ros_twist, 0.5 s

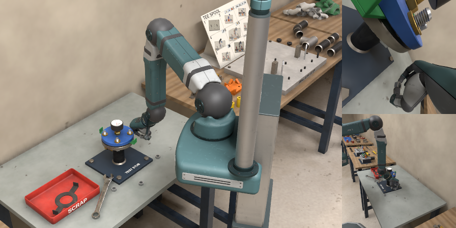R 402 -355 51, -12 -33 -94, 94 -35 0, 7, tips 18 31 106, 18 61 107, 6 44 68. Base. Camera -112 1333 1333, 19 -81 -55, -97 -23 0

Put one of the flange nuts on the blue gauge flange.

twist: {linear: {x: 0.092, y: 0.089, z: 0.205}, angular: {x: -0.01, y: -0.01, z: 0.25}}
gripper: {position: 0.005}
thumb: {thumb_x: 0.000, thumb_y: 0.000, thumb_z: 0.000}
index: {index_x: 0.000, index_y: 0.000, index_z: 0.000}
middle: {middle_x: 0.000, middle_y: 0.000, middle_z: 0.000}
cmd_vel: {linear: {x: 0.000, y: 0.000}, angular: {z: 0.000}}
